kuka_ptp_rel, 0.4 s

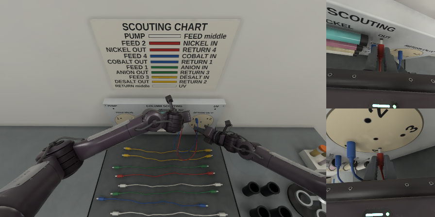R joints 28 54 -65 85 -4 6 113, 576 -189 111, 67 57 -48, -1 -64 -77, 12. L joints 48 16 -69 91 -29 -60 112, 576 -89 227, 67 -26 -70, -1 -94 34, 12. Torso joints 869. Base. Head 0 48. Camera 136 -2 778, 67 0 -75, 0 -100 0

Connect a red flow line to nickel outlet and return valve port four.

R: PTP_REL {A1 1.44, A2 -1.36, A3 0.26, A4 -2.34, A5 -1.28, A6 0.76, A7 -0.13}
R: GRIP(0.0)
L: PTP_REL {A1 1.44, A2 -0.79, A3 0.21, A4 -2.71, A5 -1.36, A6 1.74, A7 0.68}
L: GRIP(0.0)
